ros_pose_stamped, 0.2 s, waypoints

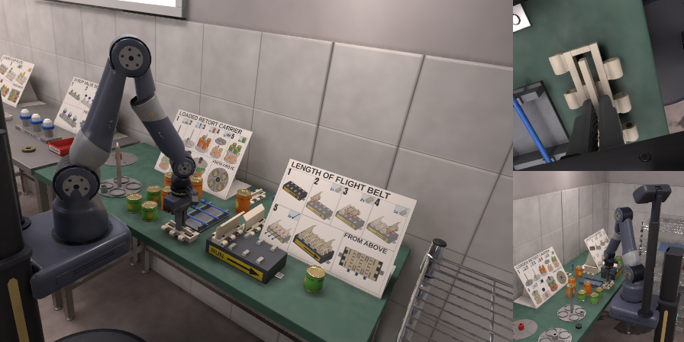R 297 -165 41, 0 0 -100, -100 3 0, 5. Base. Camera -426 -869 693, 79 48 -39, 56 -82 11
pose: {position: {x: 0.2968, y: -0.1651, z: 0.0411}, orientation: {x: 0.697, y: -0.717, z: 0.000, w: 0.001}}
gripper: {position: 0.0052}
base: {forward: 0.0000, left: 0.0000, turn_left: 0.000}

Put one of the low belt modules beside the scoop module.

pose: {position: {x: 0.3024, y: -0.1767, z: 0.1225}, orientation: {x: 0.796, y: -0.605, z: 0.002, w: 0.001}}
gripper: {position: 0.0005}
